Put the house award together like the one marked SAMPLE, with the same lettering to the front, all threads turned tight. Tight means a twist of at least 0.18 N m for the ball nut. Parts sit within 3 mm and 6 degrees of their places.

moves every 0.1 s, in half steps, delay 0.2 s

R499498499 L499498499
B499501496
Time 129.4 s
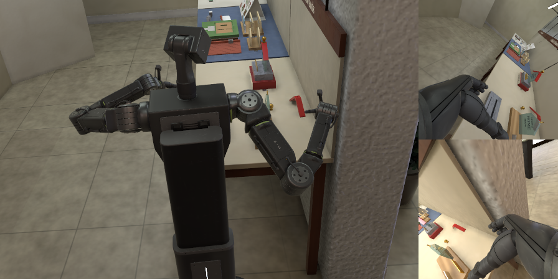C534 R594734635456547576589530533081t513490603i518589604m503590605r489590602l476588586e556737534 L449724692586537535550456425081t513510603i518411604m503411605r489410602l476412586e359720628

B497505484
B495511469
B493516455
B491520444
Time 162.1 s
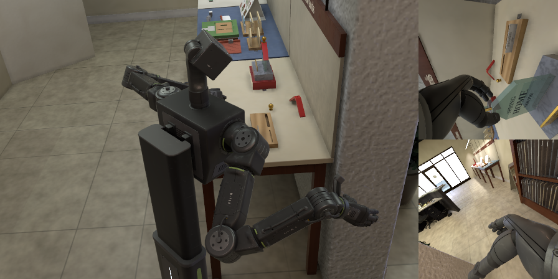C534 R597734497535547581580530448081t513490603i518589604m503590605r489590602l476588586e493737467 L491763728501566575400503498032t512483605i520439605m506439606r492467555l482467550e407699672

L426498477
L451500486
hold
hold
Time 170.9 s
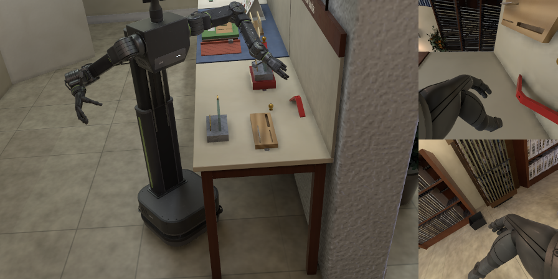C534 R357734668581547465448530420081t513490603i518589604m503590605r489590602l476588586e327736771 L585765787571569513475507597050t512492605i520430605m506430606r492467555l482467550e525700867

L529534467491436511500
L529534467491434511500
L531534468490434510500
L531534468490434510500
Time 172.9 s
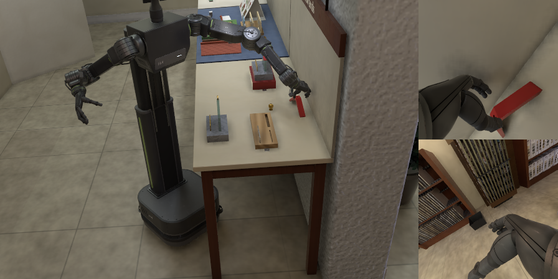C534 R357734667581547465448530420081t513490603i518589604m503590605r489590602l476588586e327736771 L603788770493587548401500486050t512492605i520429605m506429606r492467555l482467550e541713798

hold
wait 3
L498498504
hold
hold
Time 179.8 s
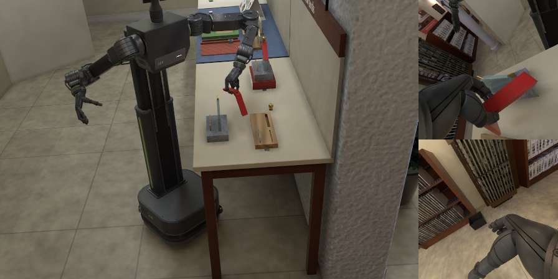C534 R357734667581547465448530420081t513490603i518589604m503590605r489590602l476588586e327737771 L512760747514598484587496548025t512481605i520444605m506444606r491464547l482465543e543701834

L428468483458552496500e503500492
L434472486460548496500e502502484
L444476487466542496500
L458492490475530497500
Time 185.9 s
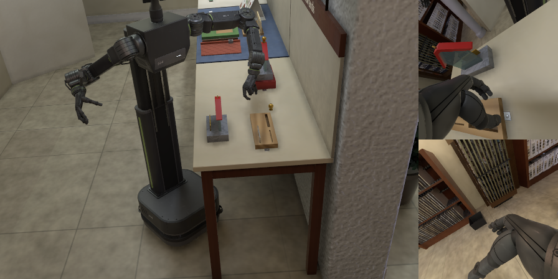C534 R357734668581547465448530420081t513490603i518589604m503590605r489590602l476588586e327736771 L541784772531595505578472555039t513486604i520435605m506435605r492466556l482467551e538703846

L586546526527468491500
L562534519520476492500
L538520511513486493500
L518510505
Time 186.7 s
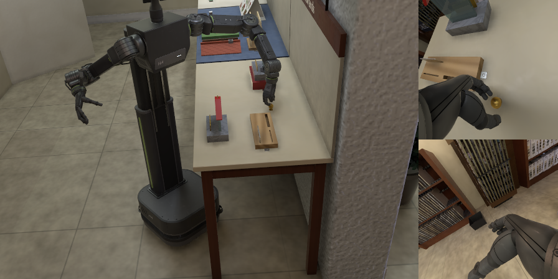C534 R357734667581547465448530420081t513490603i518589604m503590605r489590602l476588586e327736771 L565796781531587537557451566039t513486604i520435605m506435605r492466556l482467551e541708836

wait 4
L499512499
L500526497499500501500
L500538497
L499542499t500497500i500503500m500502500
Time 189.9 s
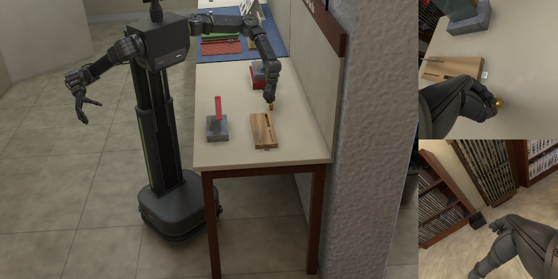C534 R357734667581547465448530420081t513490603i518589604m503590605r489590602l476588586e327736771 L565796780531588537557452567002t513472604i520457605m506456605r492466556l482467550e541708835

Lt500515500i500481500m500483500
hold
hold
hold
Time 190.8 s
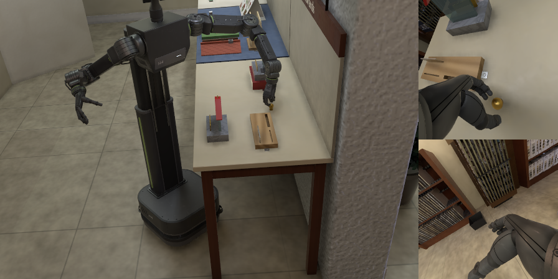C534 R357734667581547465448530420081t513490603i518589604m503590605r489590602l476588586e327736771 L565796780531588537557452567040t513487604i520435605m506435605r492466556l482467550e541708835

L500540503
L500538503
L499532501
L499522501
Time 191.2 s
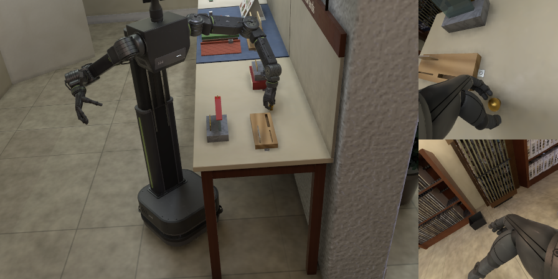C534 R357734667581547465448530420081t513490603i518589604m503590605r489590602l476588586e327736771 L565802781531588537557452567040t513487604i520435605m506435605r492466556l482467550e541710833

hold
hold
Lt500497500i500502500m500502500
Lt500494500i500505500m500505500
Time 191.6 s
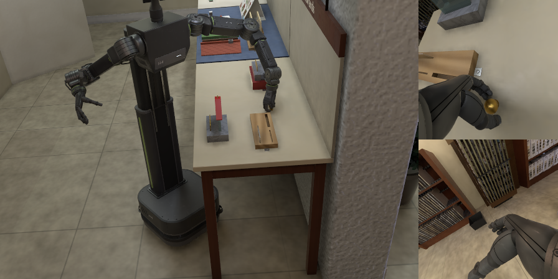C534 R357734667581547465448530420081t513490603i518589604m503590605r489590602l476588586e327736771 L565806781531588537557452567040t513487604i520435605m506435605r492466556l482467550e541713831

hold
Lt500495500i500505500m500505500
Lt500496500i500505500m500505500
Lt500501500i500505500m500505500
Li500505500m500505500
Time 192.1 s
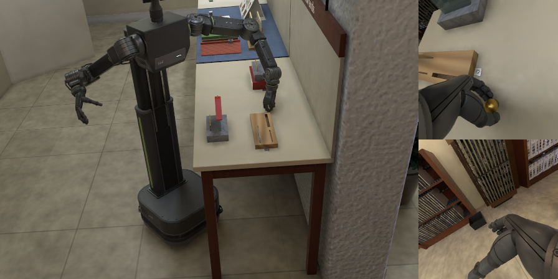C534 R357734667581547465448530420081t513490603i518589604m503590605r489590602l476588586e327736771 L565806781531588537557452567030t513482604i520440605m506440605r492466556l482467550e541713831

Li500505500m500505500
Li500505500m500505500
Li500505500m500501500
Li499505500m500499500
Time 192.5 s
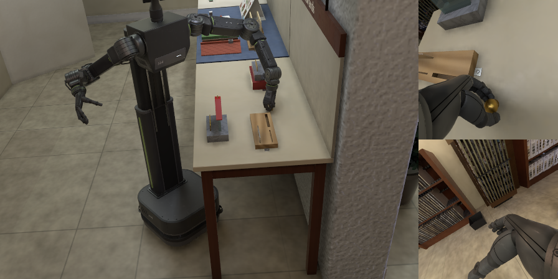C534 R357734667581547465448530420081t513490603i518589604m503590605r489590602l476588586e327736771 L565806781531588537557452567024t513483605i520446605m506446606r492466556l482467550e541713831

Lt500497500i499501500m500501500
Lt500492499i499502499m500504499r500500499
Lr500500497l500500498
L500498500t500494499
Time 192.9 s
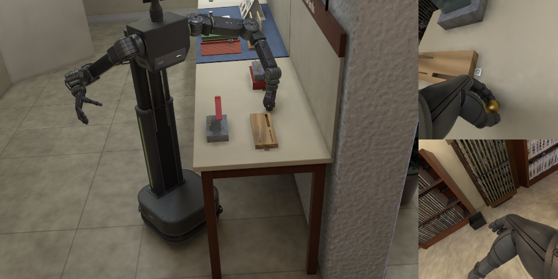C534 R357734667581547465448530420081t513490603i518589604m503590605r489590602l476588586e327736771 L565806781531588537557452567023t513484605i520449606m506447606r492466556l482467550e541713831

Lt501492499i500504499m499505499
Lt501491499m499505498r500500498l501500498
Li499505499r500500498
Lm500505498r500500498l501500498
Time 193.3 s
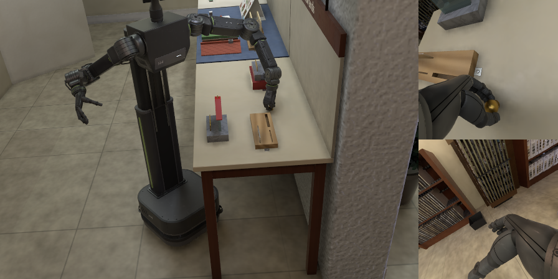C534 R357734667581547465448530420081t513490603i518589604m503590605r489590602l476588586e327736771 L565806781531588537557452567022t513482605i520448605m506447606r492466553l482467548e541713831

Lt500491498r500500498l500500498
hold
hold
L499488501
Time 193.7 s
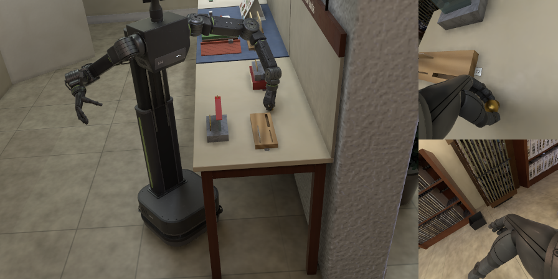C534 R357734667581547465448530420081t513490603i518589604m503590605r489590602l476588586e327736771 L565806780531588537557452567021t513482605i520449606m505448606r492466550l482467546e541713831

L499476501r500499499l500499499
L499462501
L499452501
L499454501r500499499l500499499
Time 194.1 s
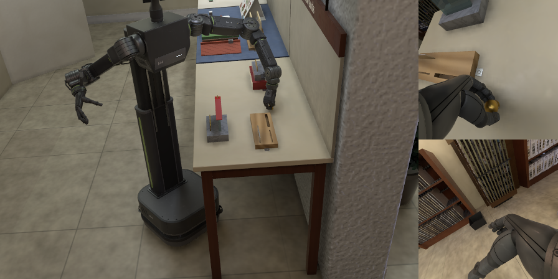C534 R357734667581547465448530420081t513490603i518589604m503590605r489590602l476588586e327736771 L565804781531588537557452567021t512482605i520449606m505447606r492466549l482466545e541712832

L499462499t501490498i499505498m500506497
L500478500t501489498i499506498m500507497r500499499
Lt501488498r500499499l500500499
L499496501
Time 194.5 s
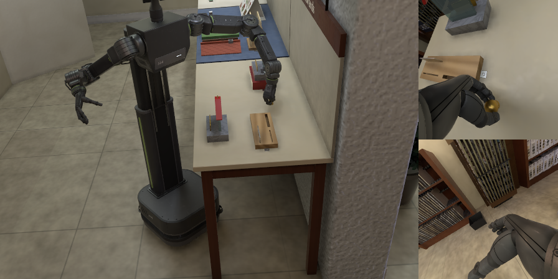C534 R357734668581547465448530420081t513490603i518589604m503590605r489590602l476588586e327736771 L565797780531588537557452567021t512482605i520449606m505448606r492465548l482465544e541709835

Lr499499499
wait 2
L490490496500494500500
L479482490501488501500
L461466479503478506500
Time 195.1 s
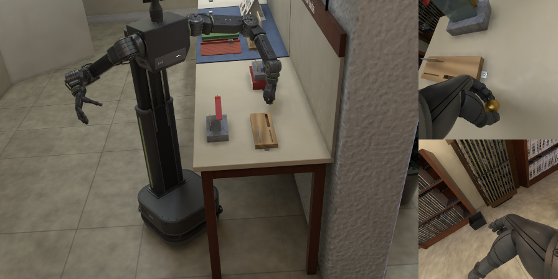C534 R357734667581547465448530420081t513490603i518589604m503590605r489590602l476588586e327736771 L565796781531588537557452567021t512482605i520449606m506448606r491464547l481465543e541708836

L444454470503468509500
L427438461503456511500
L416430455504448513500e504478496
L411424450505442514500
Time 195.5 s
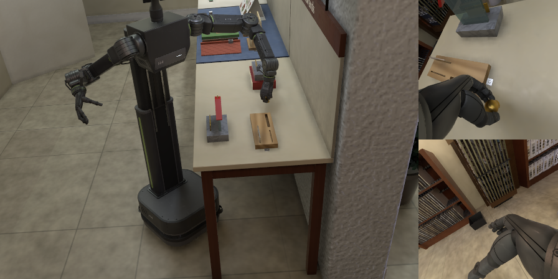C534 R357734667581547465448530420081t513490603i518589604m503590605r489590602l476588586e327736771 L558790777523588542548453574021t512482605i520449606m506448606r491464547l481465543e541707836

L408424447505440514500
L408424444507436513500
L408424441508434514500
L410428437512430513500
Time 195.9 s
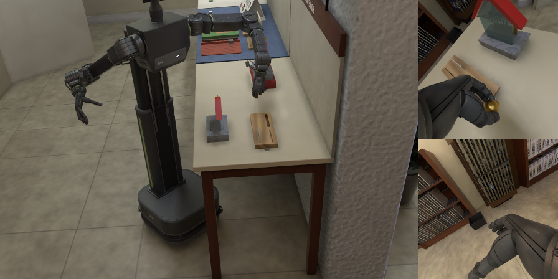C534 R357734667581547465448530420081t513490603i518589604m503590605r489590602l476588586e327736771 L542778768500588548524453585021t512482605i520449606m506448606r491464547l481465543e542704836

L411430433514426512500
L417432430517420509500e512482437
L423432427518414508500e512458428
Re500500500 L433434426520410503500e508434418
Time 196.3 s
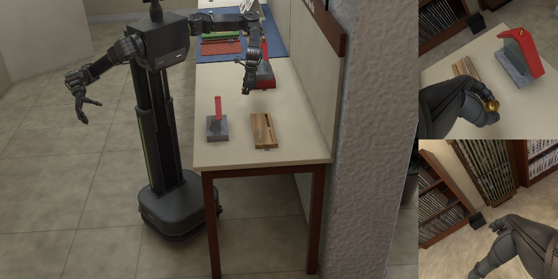C534 R357734668581547465448530420081t513490603i518589604m503590605r489590602l476588586e327736771 L528767758477584549496449586021t512482605i520449606m506448606r491464547l481465543e543702830

L441434429520408501500e501408414
L452438435520408495500e491396412
L458442444520408492500e484404419
L457454455519408488500e476410426
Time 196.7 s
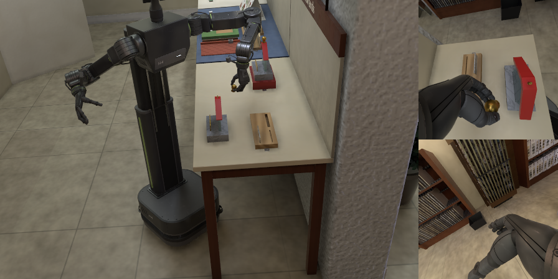C534 R357734667581547465448530420081t513490603i518589604m503590605r489590602l476588586e327736771 L514754744449578537452439563021t512482605i520449606m506448606r491464547l481465543e545692816

L454466469515408483500e471420431
L447482484512410478500
L445492497509414475500
L445500503508424476500e468454440
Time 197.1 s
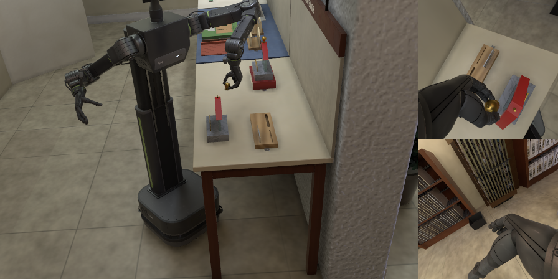C534 R357734667581547465448530420081t513490603i518589604m503590605r489590602l476588586e327736771 L507747735440578518426438527021t512482605i520449606m506448606r491464547l481465543e542676803

L450502506505434479500e459446440
L460506507505446485500e459452445
L469510505505456487500e469472453
L482520504503472492500e483494464
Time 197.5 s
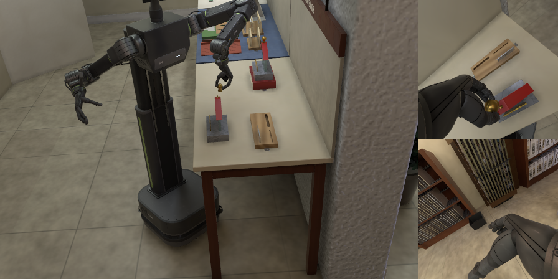C534 R357734667581547465448530420081t513490603i518589604m503590605r489590602l476588586e327736771 L497747734450587493415450482021t512482605i520449606m506448606r491464547l481465543e536667792

L491526503e492508474
L498522504e498508486
hold
hold
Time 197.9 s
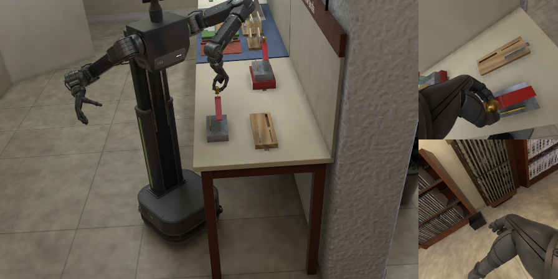C534 R357734667581547465448530420081t513490603i518589604m503590605r489590602l476588586e327736771 L494751734456589487417455468021t512482605i520449606m506448606r491464547l481465543e532664785

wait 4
L501498504
hold
hold
hold
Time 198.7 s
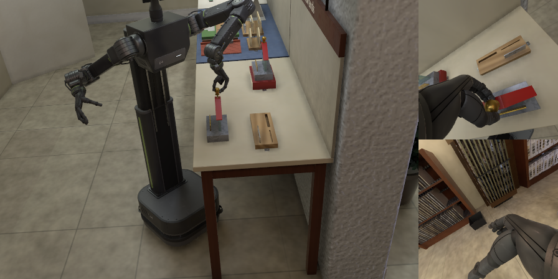C534 R357734667581547465448530420081t513490603i518589604m503590605r489590602l476588586e327736771 L494751734456589487417455468021t512482605i520449606m506448606r491464547l481465543e532665785

L501500504
L501502507500500503500
L501508507
L501512507
L501514504
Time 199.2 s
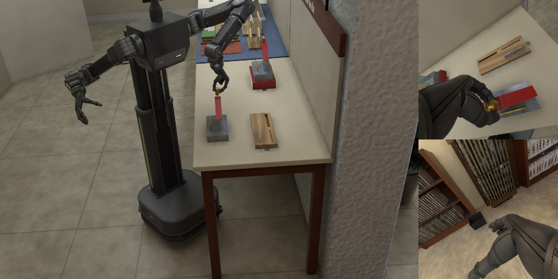C534 R357734667581547465448530420081t513490603i518589604m503590605r489590602l476588586e327736771 L494752735456589487417454468021t512482605i520449606m506448606r491464547l481465543e532665785

L500514503
L500510503
hold
hold
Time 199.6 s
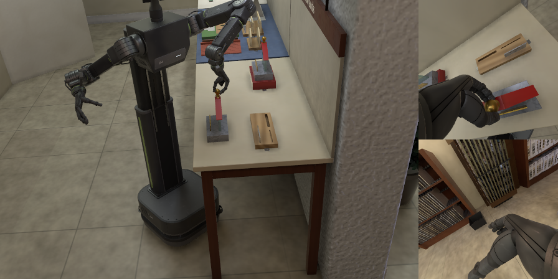C534 R357734667581547465448530420081t513490603i518589604m503590605r489590602l476588586e327736771 L494754735455588487418453468021t512482605i520449606m506448606r491464547l481465543e533666785

hold
L500506503t502487497m499508497
L500512503
L500512503
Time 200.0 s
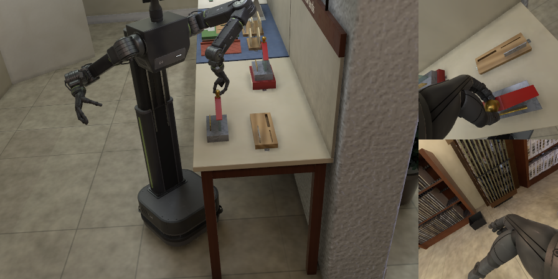C534 R357734667581547465448530420081t513490603i518589604m503590605r489590602l476588586e327736771 L494755735455588487418454468021t512482605i520449606m506448606r491464547l481465543e533667785

L500508503500508500500t501485497i500504499m500506498
L499508499500548500500
L500506494500594500500e500504500
L499506490500628500500
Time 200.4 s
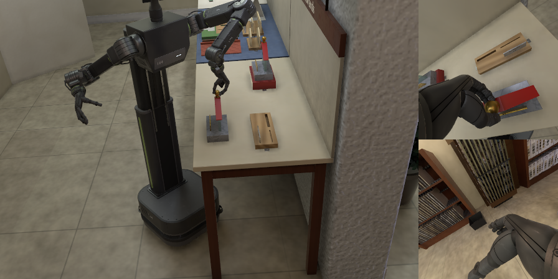C534 R357734667581547465448530420081t513490603i518589604m503590605r489590602l476588586e327736771 L494756735455588487417454468021t513484605i520451605m505450605r491464547l481465543e533667784

L496506490500642500500e501502501
L492506491499646499500t499484497i499502499m500503499e503506500
L489506494499646499500e503506500
L489506497500646500500e506510500
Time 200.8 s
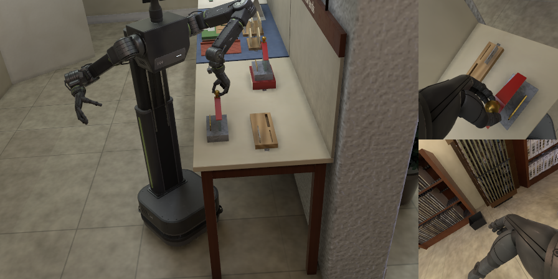C534 R357734667581547465448530420081t513490603i518589604m503590605r489590602l476588586e327736771 L494756734456588517415453524021t514484605i520451605m505450605r491464547l481465543e533668784

L489506500500646500500e506512500
L489506505500646500500t497484496e507514502
L488506508499646501500e506514503
L488506511499646501500e506516503
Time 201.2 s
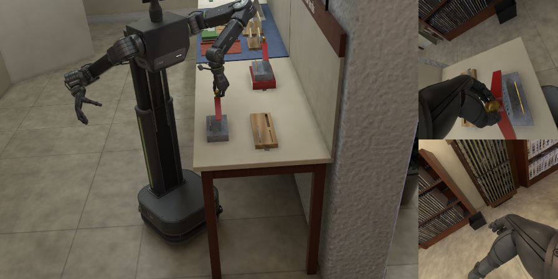C534 R357734667581547465448530420081t513490603i518589604m503590605r489590602l476588586e327736771 L493756733485588544463453580021t514483605i520451605m505450605r491464547l481465543e534669784

L490506512499646501500e508520503
L493506515500646500500e508520503
L494506517501646501500e510524502
L497506517501646501500e508522503
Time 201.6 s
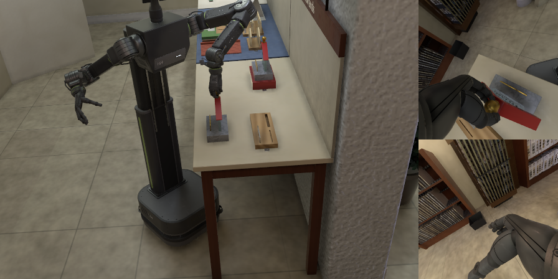C534 R357734667581547465448530420081t513490603i518589604m503590605r489590602l476588586e327736771 L492756734524589540537454580021t513483604i520450605m505449605r491464547l481465543e534671785

L499506520501646501500e508524503
L504506518501646501500e508526503
L505506517501648501500e507522502
L507506516501646499500
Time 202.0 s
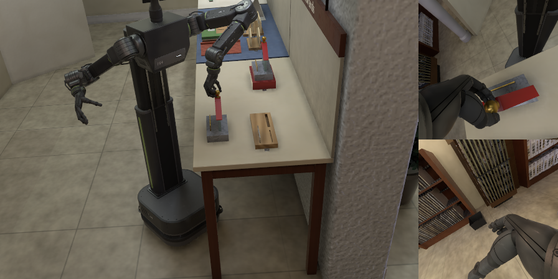C534 R357734667581547465448530420081t513490603i518589604m503590605r489590602l476588586e327737771 L492756735545588512582454533021t512483604i520450605m505448605r491464547l481465543e536674785

L511506514501646499500
L511506512501646499500e504516499
L514504509503646500500e501508499
L514504506501646499500e493484493
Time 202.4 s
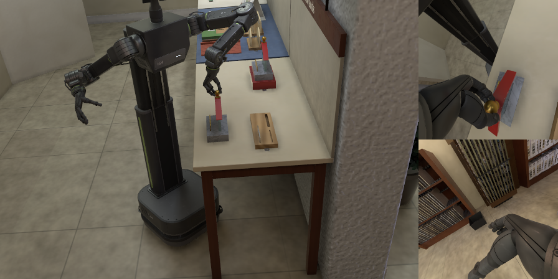C534 R357734667581547465448530420081t513490603i518589604m503590605r489590602l476588586e327737771 L492756736539588473578453459021t512483604i520451605m505448605r491464547l481465543e537677786

L514506503501646499500e492478494
L514504500501648499500e493482496
L511506497501640499500t501488498i500502500m500504499e489476491
L509504497500598497500t500496500i500501500m500501500e489474491
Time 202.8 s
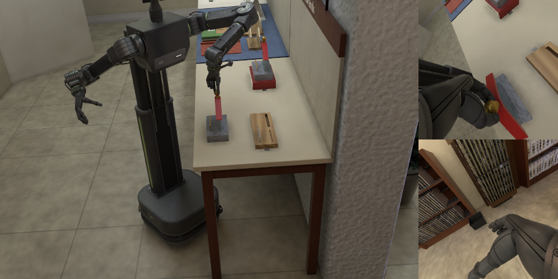C534 R357734667581547465448530420081t513490603i518589604m503590605r489590602l476588586e327736771 L493756736500588453509453412021t512483604i520451605m505448605r491464547l481465543e537676786

L503502500497552497500t500501500i500499500m500499500e490478493
L500498500t499501500i500498500m500498500
L497494503494496497500t499501500i500497500m500497500
L496492504494452497500t499502500i500497500m500497500
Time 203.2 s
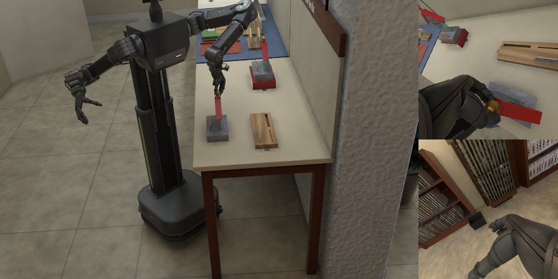C534 R357734667581547465448530420081t513490603i518589604m503590605r489590602l476588586e327736771 L494756736474588461457453423022t513484605i520451605m505449605r491464547l481465543e535672785

L491492505496406496500t500505500i500493500m500493500r500501501l500500501e493492493
L489494505497372497500t500502500i500490500m500491500r500500503l501502502e490492487
L487498504499358499500t501499500m500493500r500501504l501501504e489490486
L489500500500354500500t501496500l500501503e490490487
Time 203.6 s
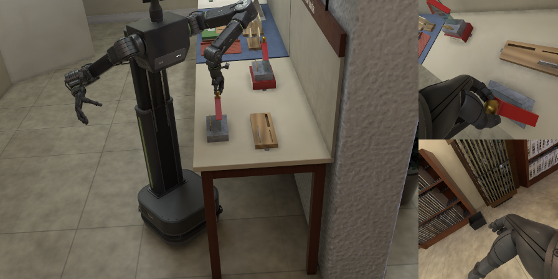C534 R357734667581547465448530420081t513490603i518589604m503590605r489590602l476588586e327736771 L494755735484587454472452417029t512487605i520447605m505445605r491464547l481465543e535671785

L490500498500354503500i500498500r501502504l500500502e492494488
L492498497500354503500r500501504l500500501e493490493
L492498497499354501500t500499500r500501503l501500501e492486494
L496500496500354500500l500500501e490482496
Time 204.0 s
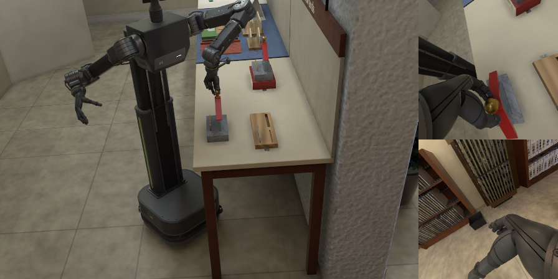C534 R357734667581547465448530420081t513490603i518589604m503590605r489590602l476588586e327736771 L493755735525587458544451424035t513485605i520438605m505438605r491465552l481467547e533670782

L497500494500354500500r500500501l500500501
L499500493499354501500l500500501
L500498492499354501500l500500501e500492508
L503498492499354501500l500500501e510506513
